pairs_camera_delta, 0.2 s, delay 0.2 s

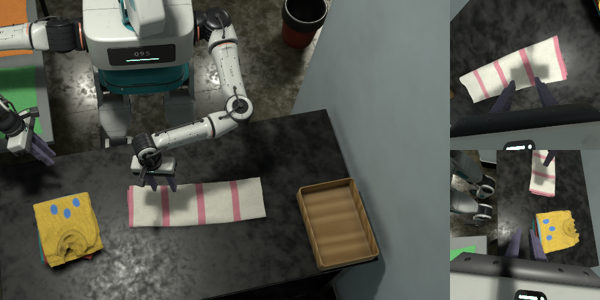R -551 25 1839, 36 53 77, 5 81 -58, 21. L -196 119 1892, 13 50 86, -98 -4 17, 54. Base. Camera 1882, 7 -43 -90

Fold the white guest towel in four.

R: position x=+0 y=+0 z=+0 | L: position x=-53 y=+21 z=+4 rotation rx=+3.6 ry=-8.6 rz=-9.0 grip=+3 | base forward=+0 left=+0 turn_left=+0.0
